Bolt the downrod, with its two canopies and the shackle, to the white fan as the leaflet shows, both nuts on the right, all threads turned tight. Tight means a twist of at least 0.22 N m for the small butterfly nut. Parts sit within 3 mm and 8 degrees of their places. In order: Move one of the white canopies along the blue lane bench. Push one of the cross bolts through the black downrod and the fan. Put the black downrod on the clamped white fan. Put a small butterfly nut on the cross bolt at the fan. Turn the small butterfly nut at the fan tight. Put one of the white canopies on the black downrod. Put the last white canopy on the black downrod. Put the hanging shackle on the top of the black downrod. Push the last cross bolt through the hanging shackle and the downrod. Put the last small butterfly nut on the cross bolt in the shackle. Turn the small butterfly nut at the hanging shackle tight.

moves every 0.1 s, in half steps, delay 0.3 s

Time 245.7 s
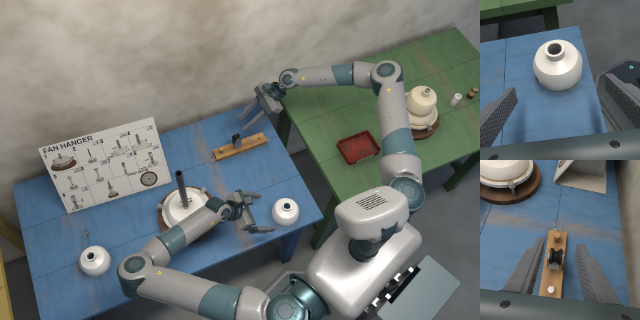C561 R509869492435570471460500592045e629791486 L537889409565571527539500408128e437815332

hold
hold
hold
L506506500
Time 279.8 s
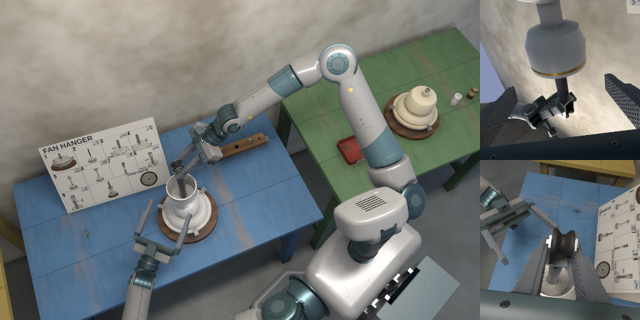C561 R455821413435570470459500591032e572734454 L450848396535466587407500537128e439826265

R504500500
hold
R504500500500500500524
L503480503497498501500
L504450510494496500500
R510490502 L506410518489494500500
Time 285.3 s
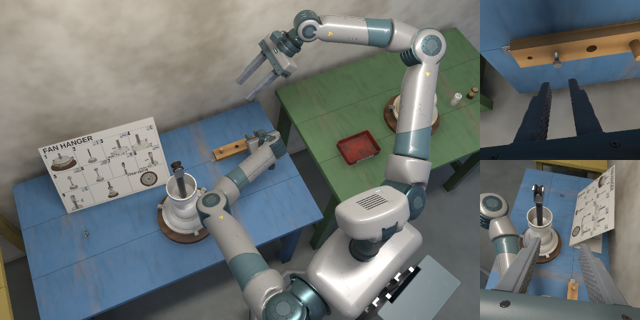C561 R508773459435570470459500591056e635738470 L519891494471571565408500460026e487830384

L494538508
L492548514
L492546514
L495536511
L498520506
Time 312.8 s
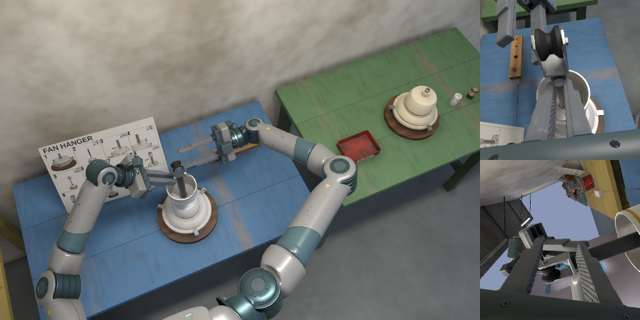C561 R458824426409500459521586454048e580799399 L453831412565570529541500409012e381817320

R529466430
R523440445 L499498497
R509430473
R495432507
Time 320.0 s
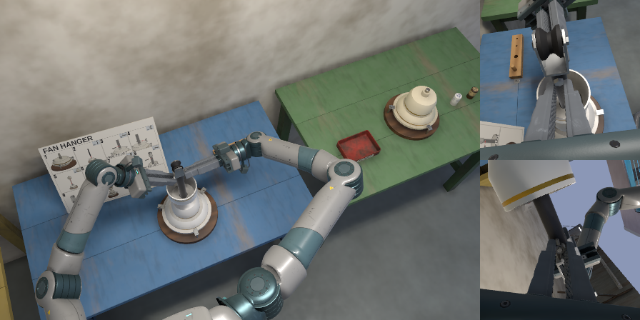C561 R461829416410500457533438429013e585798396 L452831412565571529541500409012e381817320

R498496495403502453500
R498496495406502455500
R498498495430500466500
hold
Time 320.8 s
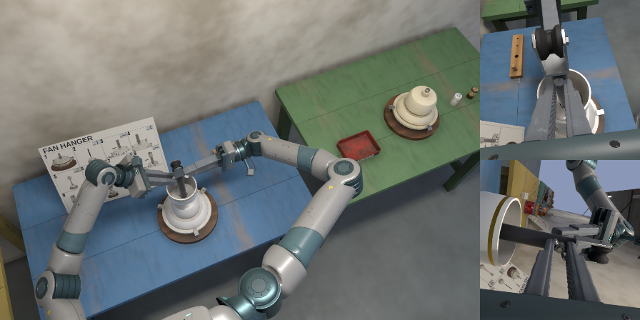C561 R460828417410500457502400496018e585797396 L452831413565570529541500409012e381818319

L500498496500500500500
hold
hold
hold
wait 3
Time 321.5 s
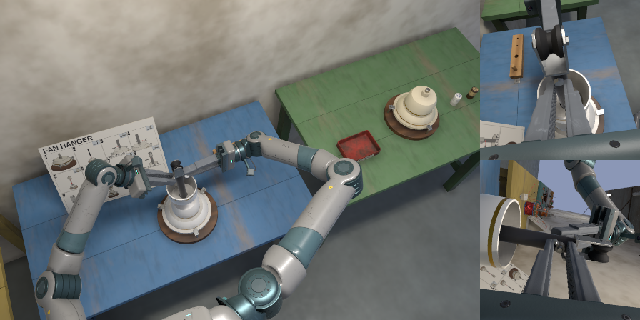C561 R460828417410500457501400497018e585797396 L452831413565570529541500409012e381817319

hold
R500498494493500497528 L500498496500500500516
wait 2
R499496497
R502496501 L497494497
R513496505 L490484492
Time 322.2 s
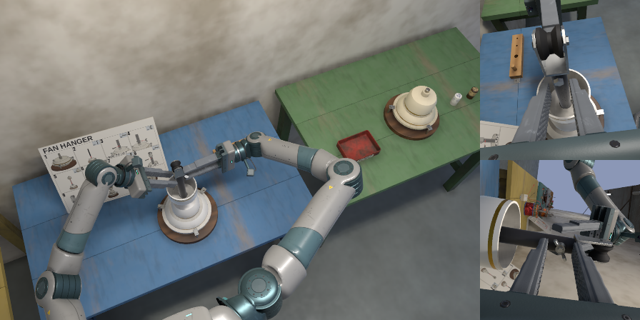C561 R460829416410500457501400499046e585798396 L452831412565570529541500409028e381818319

R528496512 L481470483502500501503
R548496520 L464454476
R566494528502502501515 L451436471500502500526
R584484537 L436414467
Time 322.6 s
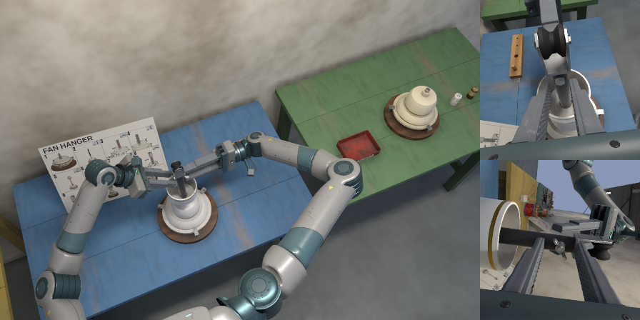C561 R461828417410500457500400501046e585797396 L451830412565571529541500409028e380817319

R597476543500500500519 L430398465500502500540
R592470540 L434398466500500500537
R578472532 L445412471
R549480518 L465442479
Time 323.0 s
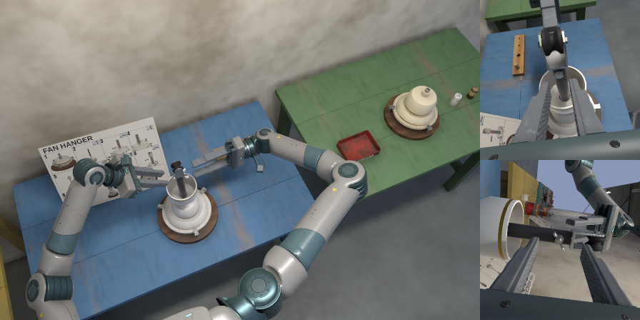C561 R472827422409500458500400500070e589796392 L443820408565571529541500409048e374811317

R525488508
hold
hold
hold
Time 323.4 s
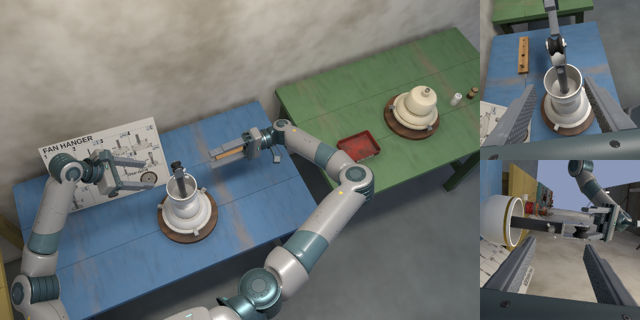C561 R484824427409500458500400501070e592795390 L435807404565571529541500409070e370804315

hold
hold
hold
hold
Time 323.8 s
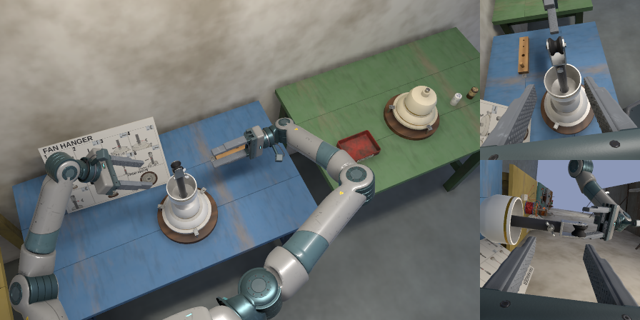C561 R484823428410500457500400501070e592795390 L435806404565571529541500409070e370804315

R500496496
hold
hold
hold
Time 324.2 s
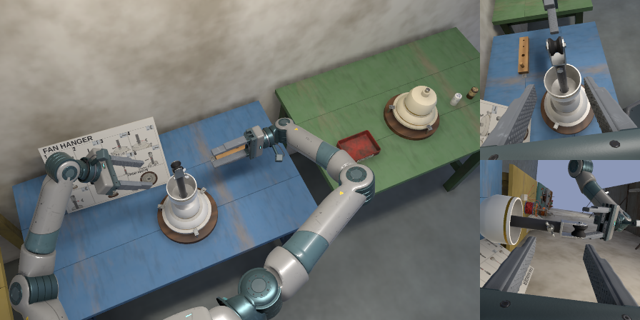C561 R484823427410500457500400501070e592795390 L435806404565571529541500409070e370804315

hold
hold
hold
hold
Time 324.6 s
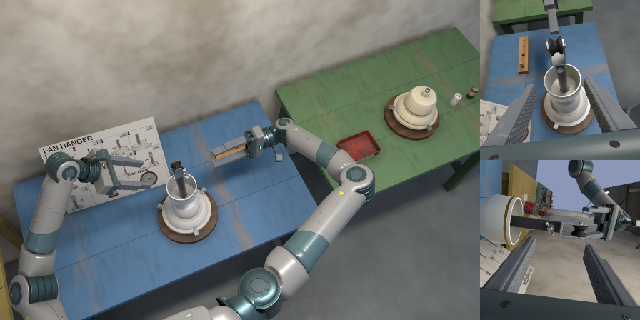C561 R484823427410500457500400501070e592795390 L435807404565571529541500409070e370804315

done
